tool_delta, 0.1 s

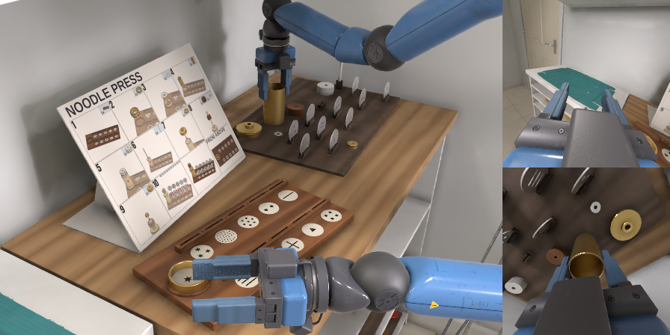R 69 578 1398, 0 100 0, -86 0 -51, 58. L -53 479 525, -100 0 -8, -8 0 100, 63. Base. Camera 670, 1 50 86, 100 -1 0

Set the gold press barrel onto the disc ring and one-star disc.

R505503483500500500487 L500500500 B500500500
